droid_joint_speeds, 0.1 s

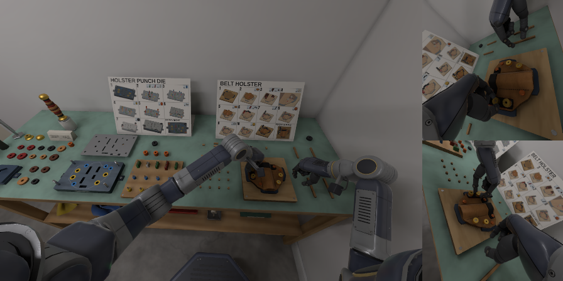R joints 77 29 -52 99 55 -92 -48, 432 -334 71, 0 1 -100, 79 61 0, 12, tips 15 28 124, 15 65 125, 7 43 74, -10 40 66, -22 39 59. L joints -11 42 -45 73 29 -66 1, 486 -155 50, 0 0 -100, -59 81 0, 4, tips 15 -33 123, 16 -61 124, 7 -44 72, -10 -40 64, -21 -40 58. Torso joints 601. Base. Head 3 48. Camera 111 2 641, 67 4 -74, 5 -100 0

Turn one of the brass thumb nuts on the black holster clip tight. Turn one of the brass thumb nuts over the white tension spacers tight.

[0.00, 0.00, 0.00, 0.00, 0.00, 0.00, 0.00, 0.88, 0.000, 0.000, 0.000, 0.000, 0.000, 0.000, 0.000, 0.000, 0.000, 0.000, 0.000, 0.000, 0.000, 0.000, 0.000, 0.05, 0.42, 0.06, -0.76, 1.62, -0.16, -2.48, 0.98, 0.009, -0.047, -0.016, 0.012, 0.041, -0.015, -0.001, 0.001, -0.013, 0.001, -0.002, -0.009, 0.000, -0.004, -0.013, -0.001, 0.000, 0.000, 0.00, 0.00, 0.00]
